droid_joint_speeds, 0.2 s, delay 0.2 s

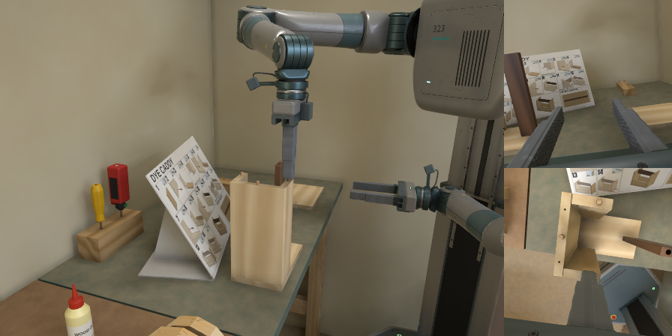R joints 93 24 -103 105 90 -78 129, 558 -62 275, 1 1 -100, -74 -67 -1, 0. L joints 22 12 -119 109 -77 -71 -87, 233 -185 136, 67 -74 -1, -74 -67 0, 76. Torso joints 869. Base. Camera 1007 619 538, -44 -85 -30, -89 46 0

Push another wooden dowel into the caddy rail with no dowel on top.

[0.18, 0.05, 0.16, 0.09, 0.20, -0.14, 0.04, 1.00, -0.02, -0.01, -0.01, -0.01, -0.02, -0.01, -0.01, 0.41, 0.003, 0.000, 0.000, 0.00]
